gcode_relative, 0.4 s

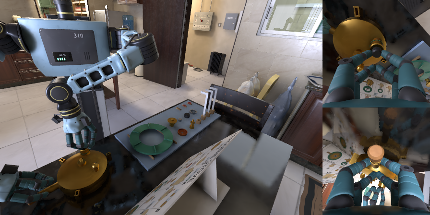R 495 -131 818, -5 78 -63, -88 -33 -34, 15, tips 18 -16 130, 19 14 130, -19 5 131, -19 -5 131. L 417 2 886, 10 14 -98, -81 59 1, 16, tips 18 17 131, 19 -15 130, -19 -7 128, -19 6 128. Base. Camera 892 77 1302, -78 37 -51, 40 92 5

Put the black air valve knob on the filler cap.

T1 G91 G1 X0.0 Y0.0 Z0.0 A0.0 B0.0 C0.0 S0.0
T2 G91 G1 X3.6 Y-7.8 Z-0.1 A0.0 B0.1 C-28.9 S1.5
T2 M100 (thumb) 0.1 4.1 2.0
T2 M100 (index) 0.0 -6.4 2.9
T2 M100 (middle) 0.0 -1.9 1.1
T2 M100 (ring) 0.0 1.8 1.1
